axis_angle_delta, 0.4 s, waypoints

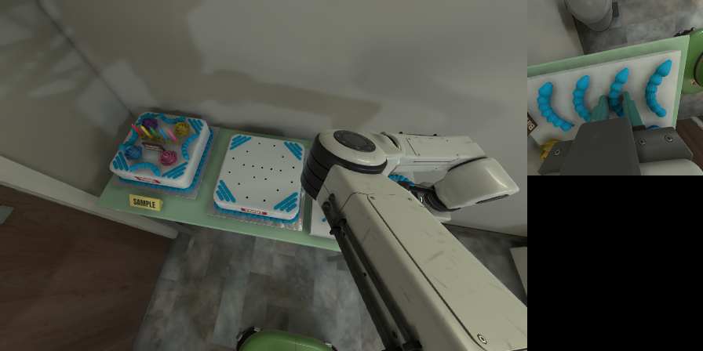R 724 -189 14, 0 0 -100, -100 0 0, 28. Base. Head 10 64. Camera 503 206 580, 43 8 -90, 17 -99 0

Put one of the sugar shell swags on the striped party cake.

position: 0.0 0.0 0.1; rotation: -0.99 -0.15 -0.01 0.5; gripper: 2.4
